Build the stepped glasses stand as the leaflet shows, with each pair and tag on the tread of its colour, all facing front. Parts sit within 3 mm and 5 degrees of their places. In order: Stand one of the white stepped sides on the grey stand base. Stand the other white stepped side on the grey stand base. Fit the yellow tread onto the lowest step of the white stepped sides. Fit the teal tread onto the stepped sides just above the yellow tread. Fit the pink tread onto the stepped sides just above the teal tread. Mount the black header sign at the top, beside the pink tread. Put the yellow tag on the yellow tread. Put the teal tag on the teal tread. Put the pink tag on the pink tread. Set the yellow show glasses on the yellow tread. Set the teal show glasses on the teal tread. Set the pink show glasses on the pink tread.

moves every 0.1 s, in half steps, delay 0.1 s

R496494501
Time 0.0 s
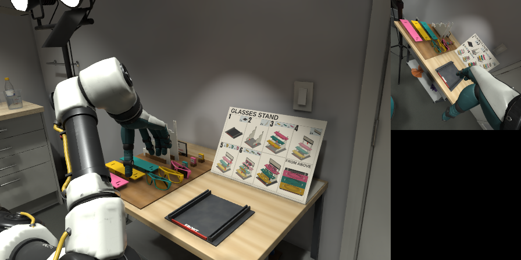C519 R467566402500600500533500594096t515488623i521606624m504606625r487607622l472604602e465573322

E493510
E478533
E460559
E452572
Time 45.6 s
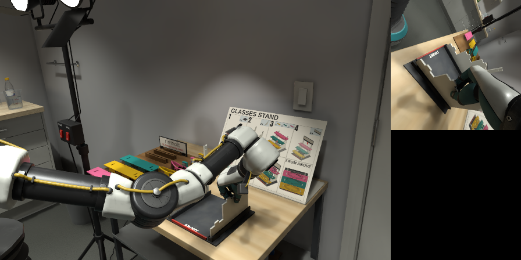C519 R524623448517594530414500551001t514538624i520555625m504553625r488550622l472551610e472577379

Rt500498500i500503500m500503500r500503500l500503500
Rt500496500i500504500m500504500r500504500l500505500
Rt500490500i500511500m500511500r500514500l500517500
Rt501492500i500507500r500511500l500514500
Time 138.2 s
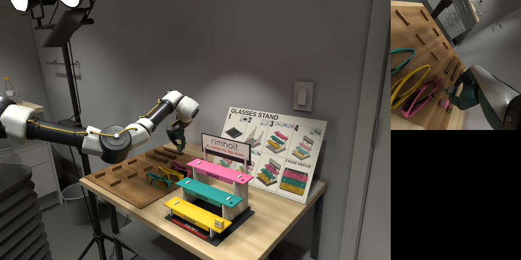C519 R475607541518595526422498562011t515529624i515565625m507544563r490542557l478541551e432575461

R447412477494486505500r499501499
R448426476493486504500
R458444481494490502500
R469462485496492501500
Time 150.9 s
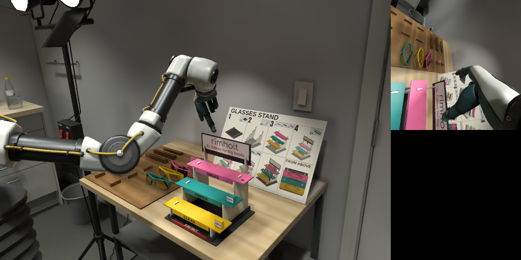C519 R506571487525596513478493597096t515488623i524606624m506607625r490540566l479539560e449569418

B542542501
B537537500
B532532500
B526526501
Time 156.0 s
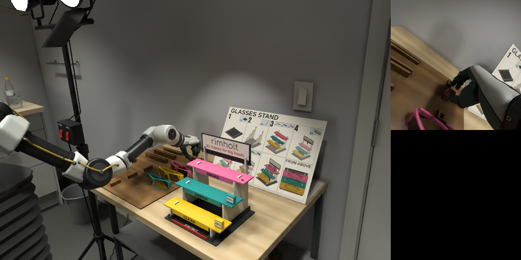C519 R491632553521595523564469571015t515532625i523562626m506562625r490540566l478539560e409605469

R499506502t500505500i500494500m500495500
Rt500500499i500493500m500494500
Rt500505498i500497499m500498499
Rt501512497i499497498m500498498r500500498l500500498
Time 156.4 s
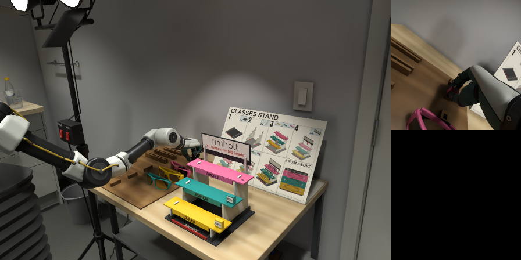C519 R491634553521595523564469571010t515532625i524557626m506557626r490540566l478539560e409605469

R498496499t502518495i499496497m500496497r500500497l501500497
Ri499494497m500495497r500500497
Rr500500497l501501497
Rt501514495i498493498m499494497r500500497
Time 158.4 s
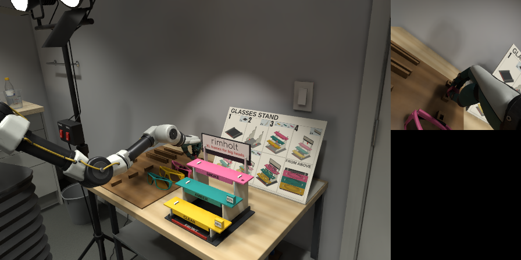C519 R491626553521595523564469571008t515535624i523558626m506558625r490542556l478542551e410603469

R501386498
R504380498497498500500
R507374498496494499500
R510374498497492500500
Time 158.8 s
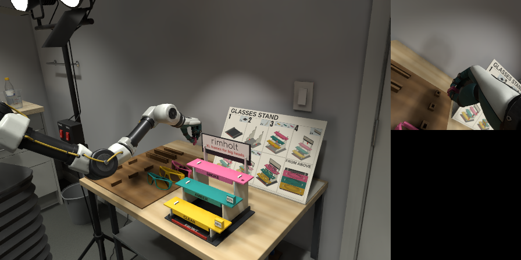C519 R493603553521595522562470572008t515535624i523558626m506558625r490542556l478542551e416595473

R512372495497490500500
R514376493497490500500
R512380492498488499500
R511392491500486500500
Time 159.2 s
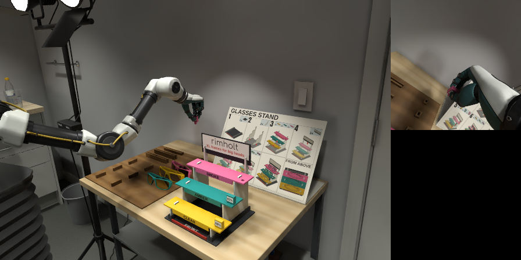C519 R496579552519596522557471577008t515535624i523558626m506558625r490542556l478542551e421581479

R505412491500488500500
R504438493501492498500
R500466494501496498500
hold
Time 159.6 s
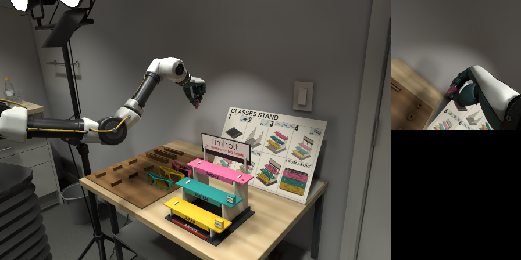C519 R497566551518596523552471580008t515535624i523558626m506558625r490542556l478542551e423571482

hold
R497496500
Rm500495498r500501499
hold
B499498496
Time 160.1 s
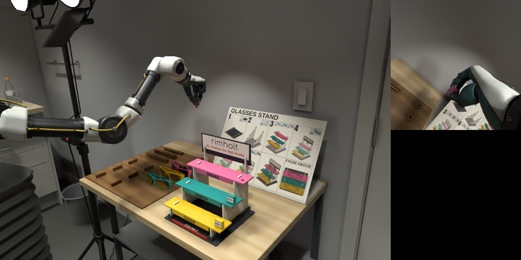C519 R497566551518596523552471580008t515535624i523558626m506558625r490543556l478542551e423571482

B495493484
B490486467
B485479452
B481474441
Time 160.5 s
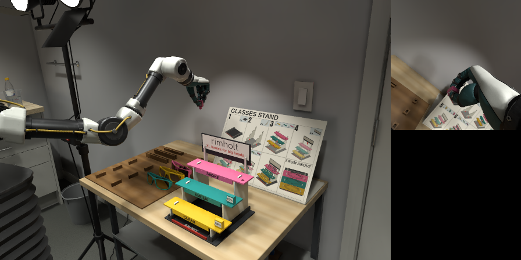C519 R506566535520596521557471577008t515535624i523558626m506558625r490543556l478542551e429571465

R498496492 B479472436
B478472435
B480474440
B484479450
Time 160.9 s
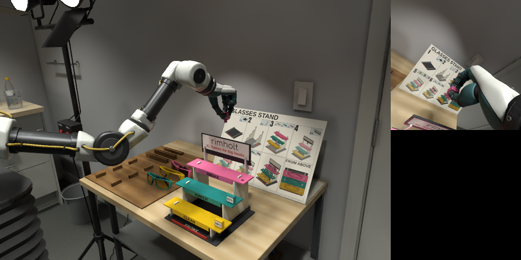C519 R526566480523596518571471564008t515535624i523558626m506558625r490543556l478542551e436572429

B489485463
B494492480
hold
hold
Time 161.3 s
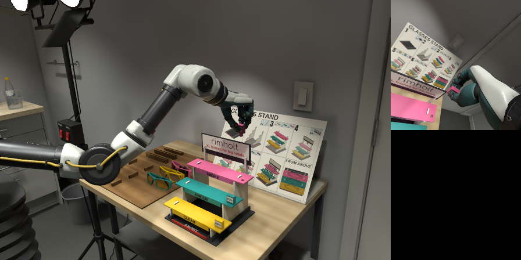C519 R530565453525596516577471557008t515535624i523558626m506558625r490543556l478542551e437571416

hold
hold
hold
hold
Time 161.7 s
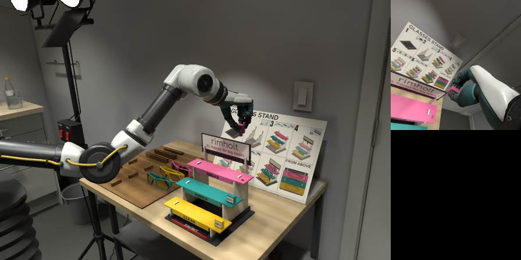C519 R530566455525596516577471557008t515535624i523558626m506558625r490543556l478542551e437571416

hold
hold
hold
hold
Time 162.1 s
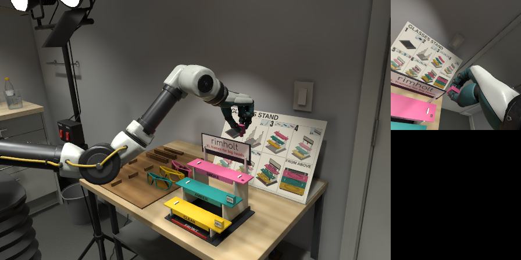C519 R530566455525596516577471557008t515535624i523558626m506558625r490543556l478542551e437571416

hold
R498512493499496502500
R500534489499490504500
R501562479498484506500
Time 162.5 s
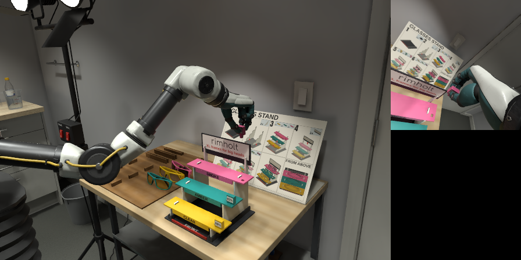C519 R530569454523596516575472560008t515535624i523558626m506558625r490543556l478542551e437572414

R502582475497480508500
R501598473499480508500
R500600477500482506500i499492497m500496499
R497584484501490503500
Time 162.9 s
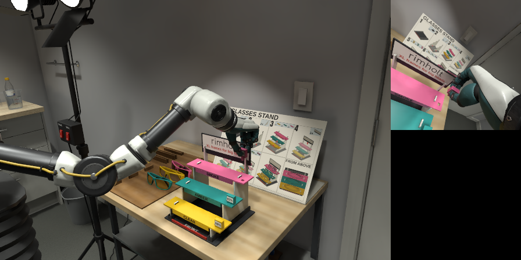C519 R531588449516597518568477570008t515535624i524558626m506559625r490543556l478542551e436577406

R496560492502496501500
R494530498
R496508499
hold
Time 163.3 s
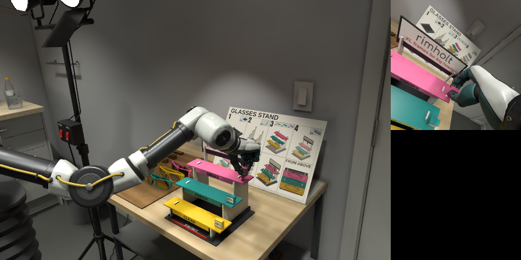C519 R531597448515597519567476571008t515535624i524557625m506559625r490543556l478542551e435580403

hold
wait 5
R493496502
Rt503515495m500494497
hold
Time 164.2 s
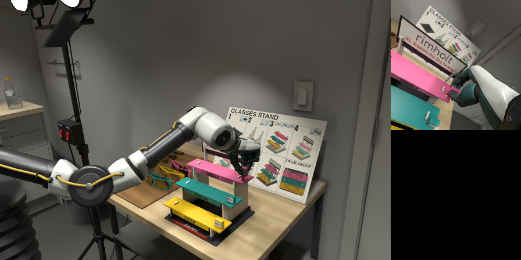C519 R531597448515597519567476571008t515535624i524557625m506559625r490543556l478542551e435581403

hold
R496498501500502500500
R492502504500504500500
R492506504
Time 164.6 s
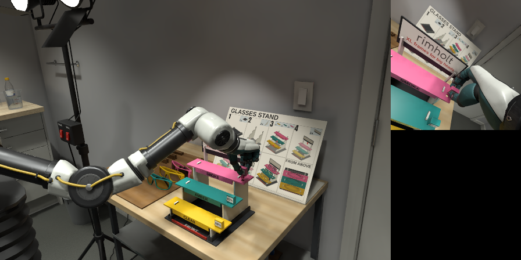C519 R531597448515597518567476570008t515535624i524557625m507558625r490543556l478542551e434581403

R494508500499502497500
R496504499
hold
hold
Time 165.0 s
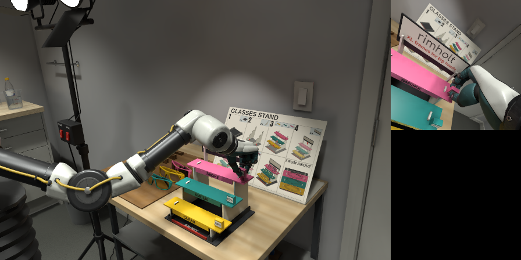C519 R530599448516597518568476569008t515535624i524557625m507558625r490543556l478542551e434583403

R498492499499500502500
R496484499497500503500
R496484499
R496488501
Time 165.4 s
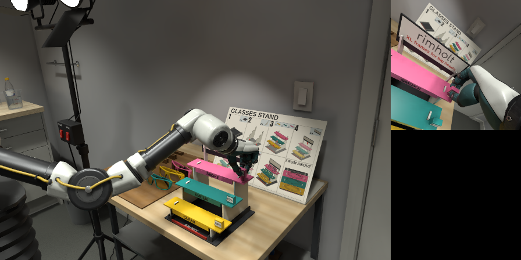C519 R530598448515597517568478570008t515535624i524557625m507558625r490543556l478542551e434581404

hold
hold
hold
Rt503515495m499495499
hold
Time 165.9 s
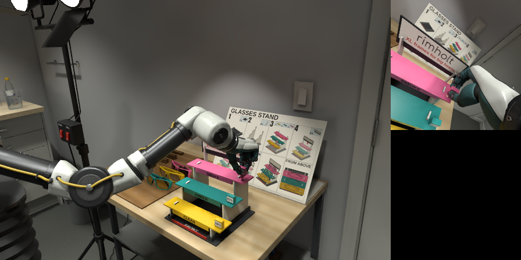C519 R530597448515597517568478570008t515535624i524557625m507558625r490543556l478542551e434581404

hold
R496498499498500499500
R498502499496500501500
R498506499
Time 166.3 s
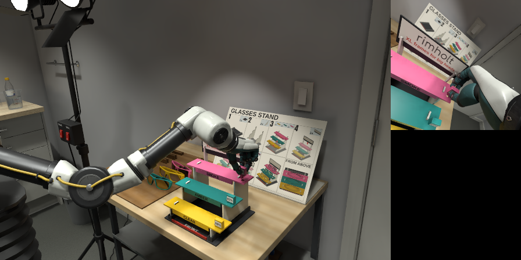C519 R530598448515598516568478570008t516535624i524557625m506558626r490543556l478542551e435581405

R498508499498500499500
hold
hold
R496506501
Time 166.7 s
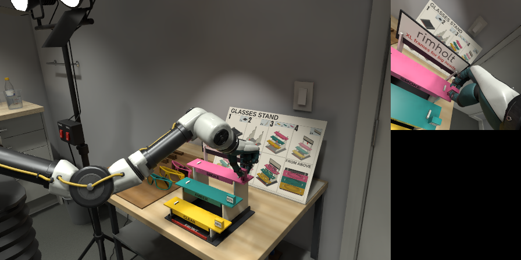C519 R531599448515598515568479570008t516535624i524557625m506558626r490543556l478542551e434581405

R496510501
R496512501
hold
hold
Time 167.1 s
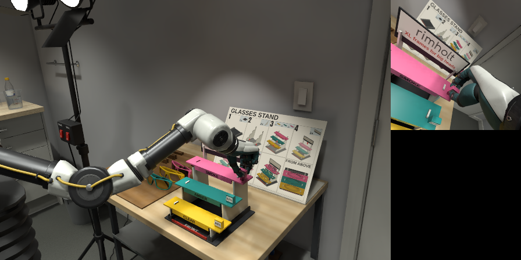C519 R531600448516598515568479570007t516536624i524558625m506559626r490543556l478542551e434582405

hold
hold
Rt502513496i498492497m500494497
R496502501
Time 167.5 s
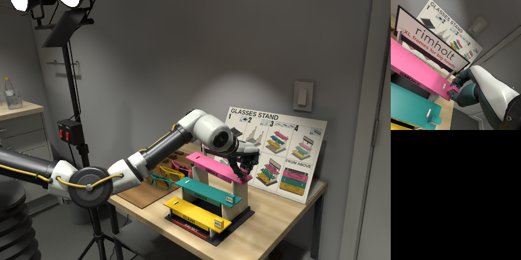C519 R531600448515598515568479570007t516536624i524558625m506559626r490543556l478542551e434582405

R496498501
hold
R496498501
R497494501
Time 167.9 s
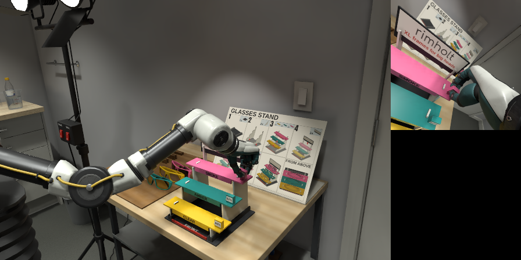C519 R531600448515598514568479570008t516536624i524558625m506558625r490543556l478542551e434582405

R496490501
hold
R496492501
hold
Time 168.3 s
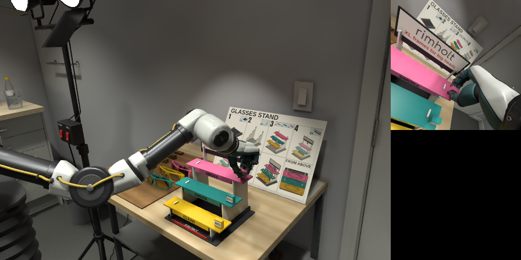C519 R531600448515598514568479570008t516536624i524558625m506558625r490543556l478542551e434582405

hold
R496494501
hold
R496492501
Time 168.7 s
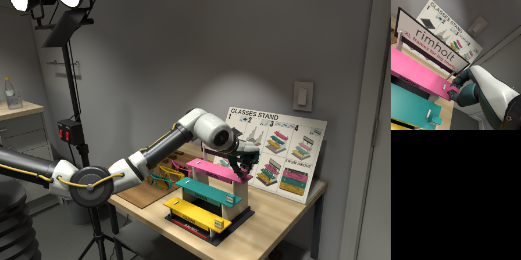C519 R531599448515598514568479570008t516536624i524558625m506558625r490543556l478542551e434581405

hold
R496492499
R496490499
R496490499t501514495
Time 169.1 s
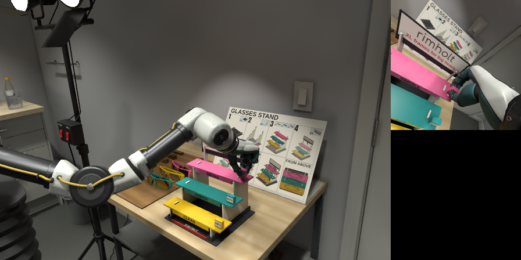C519 R531599448515598514568479570008t516536624i524558625m506558625r490543556l478542551e434581405

R496490501
R496490501
hold
hold
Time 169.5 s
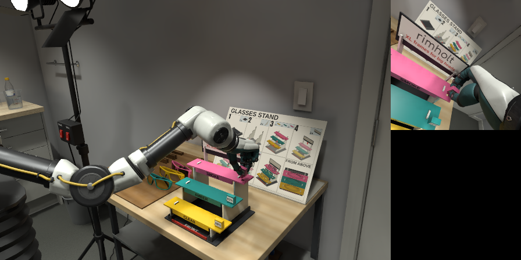C519 R531597448515598514568479570007t516536624i524558625m506558625r490543556l478542551e435581405

R496496499
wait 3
R496496501494500498500
R495498502489500496500
R494498504485500495500t500513495
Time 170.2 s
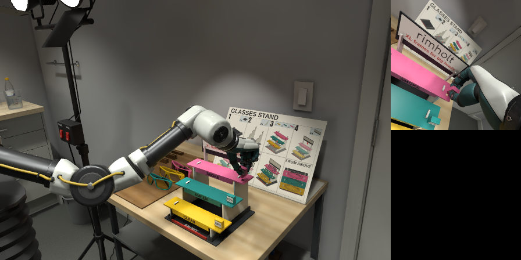C519 R531598448516598511568481571007t516536624i524558625m506558625r490543556l478542551e435581406

R495498502483500494500
R497498501483498494500
R495498502485498495500
hold
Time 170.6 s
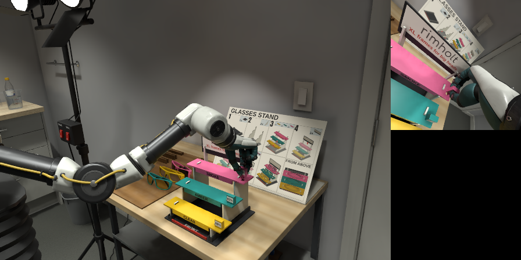C519 R531598448519598500567487573008t515536624i524557625m506558625r490543556l478542551e434581410

hold
hold
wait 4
R497500501
R497502501
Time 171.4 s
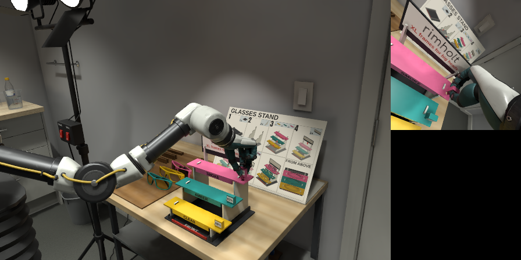C519 R531598448520598499567487573008t515535624i524557625m506558625r490543556l478542551e434581411

R496504501
R496504501
hold
R496498499
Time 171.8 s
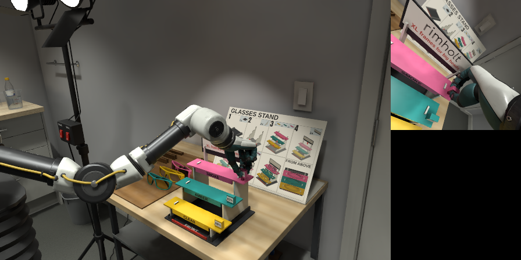C519 R531600449520598499567487573008t515535624i524557625m506558625r490543556l478542551e434582411

hold
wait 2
R496500501
R496502501
R496504501
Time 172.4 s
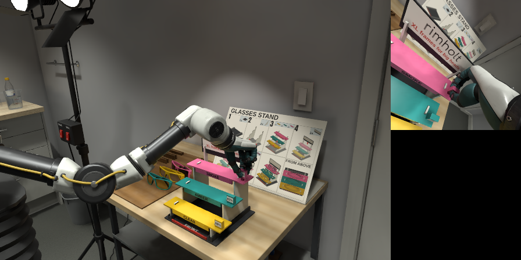C519 R531600449520598499567487573008t515536624i524557625m506558625r490543556l478542551e434582411

R496502499t501513496i499493498m499494497
R496502499
hold
hold
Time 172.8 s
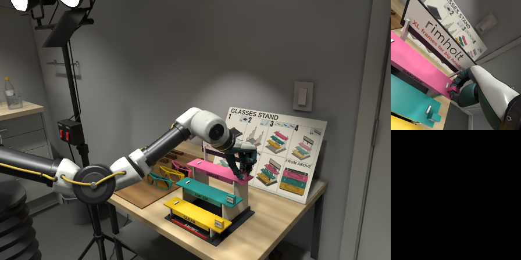C519 R531602448520598499567487573008t515535624i524557625m506558625r490543556l478542551e433583410

R496496501
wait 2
Rt500507498i499497499m500497499
Rt500501500i500500501m500499500
Rt500498500i500502500m500502500
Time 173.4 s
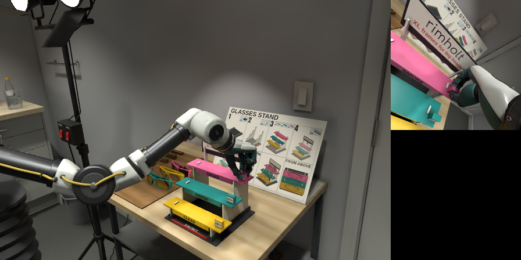C519 R530602449520598499567487573009t515534624i524558626m506558625r490543556l478542551e433583410

Rt500497500i500503500m500503500
hold
Ri500503500r500500501
Rm500501500r500499502l500498504
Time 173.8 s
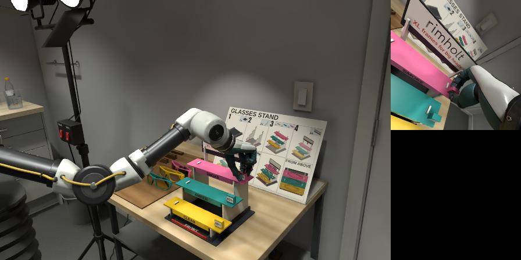C519 R530602449520598499567487573015t515532624i524561626m506561625r490543556l478542551e433583410

Rr500498506l500499503
R494486500r500499504l501498506
R490468499l501499504
R482452496t500499500i500501500m501502500r500498503l501499504
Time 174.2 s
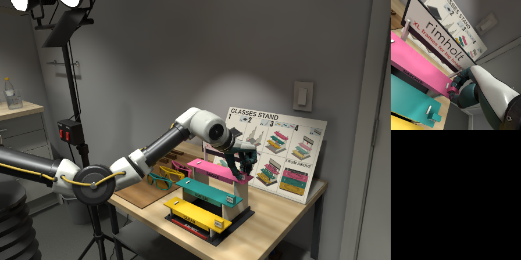C519 R530601449520598499567487573016t515532624i524562626m506562625r490541561l478539556e433583410

R474446495r500498503
R460452505499500504500r500499503
R445464523498500506500
R429480545497500509500r500501502
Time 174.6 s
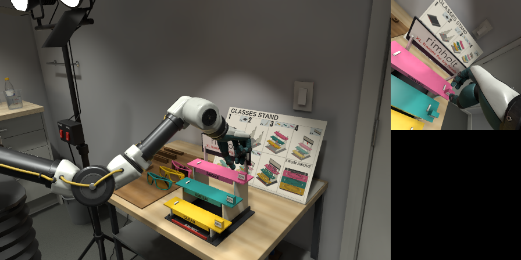C519 R523591450518598499567489573018t515531624i524563626m507564625r490539565l479539559e433583409

R418490558496502511500
R422496557497504509500
R436498543497504508500
R459498526
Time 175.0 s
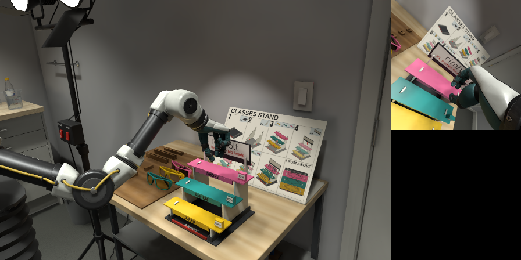C519 R508590461512599496569494572018t515531624i524563626m507564625r490540566l479539559e429589415

R481496510
hold
hold
hold
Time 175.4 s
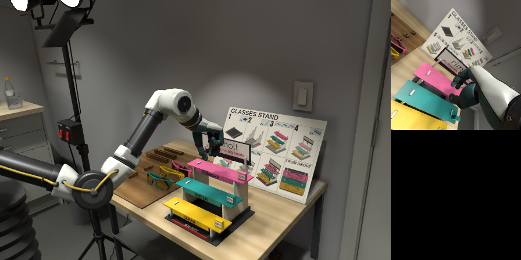C519 R506590462511599496569495572018t515531624i524563626m507564625r490540566l479539559e429590416

B500501500
B500509500
B500523501
R490492505 B501538501
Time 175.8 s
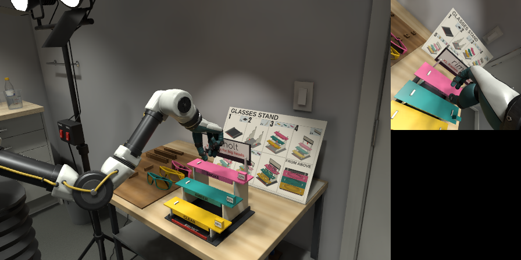C519 R504591464511599496569495572018t515531624i524563626m507564625r490540566l479539559e426590420

B501549501
B501555501
B501554501
B501546501
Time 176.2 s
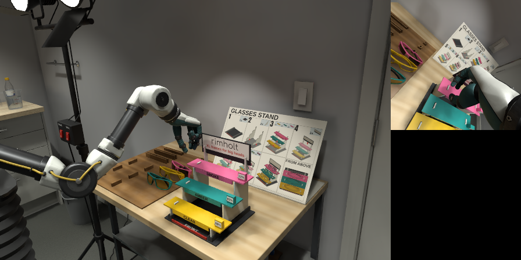C519 R485590483512599496569495572018t515531624i524563626m507564625r490540566l479539559e409590436

B501535501
B500520501
hold
hold
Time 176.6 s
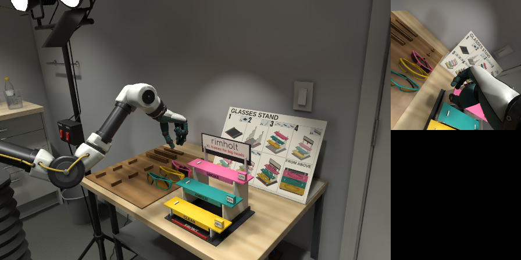C519 R478590490512599496569495573018t515531624i524563626m507564625r490540566l479539559e402590442

hold
hold
hold
R491492507500500500500
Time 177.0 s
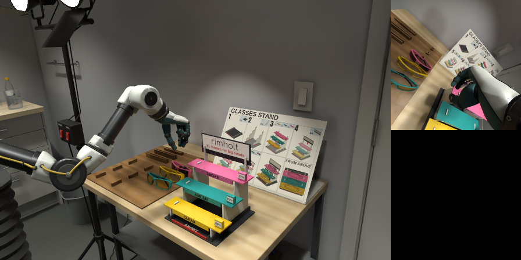C519 R479590488511599496569495573018t515531624i524563626m507564625r490540566l479539559e402590442

hold
hold
hold
hold
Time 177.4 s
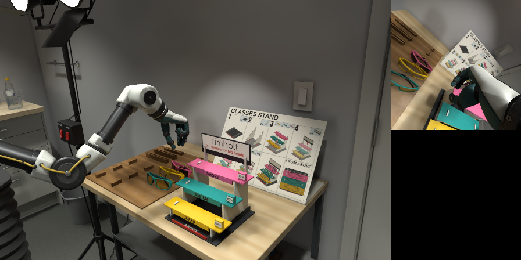C519 R479590489511599496569495572018t515531624i524563626m507564625r490540566l479539559e402590442

hold
R498512516501500503500
R503532533502500505500
R504558553504498508500
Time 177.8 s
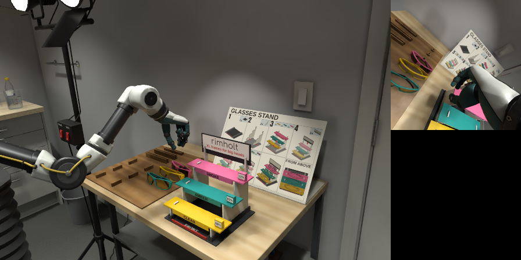C519 R480594492509600497569496572018t515531624i524563626m507564625r490540566l479539559e401590445

R503574569505498510500
R495586579503498510500
R487584578503498510500
R483568564502496507500
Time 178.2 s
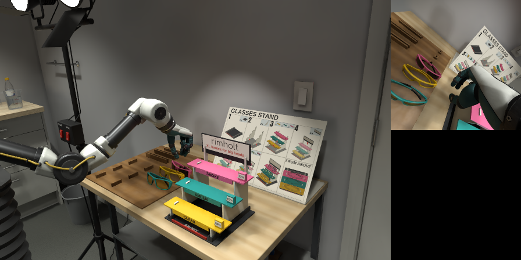C519 R479611506501600499568500573018t515531624i524563626m507564625r490540566l479539559e397591455

R486548546
R489524524500498500500
hold
R498498499500500500500
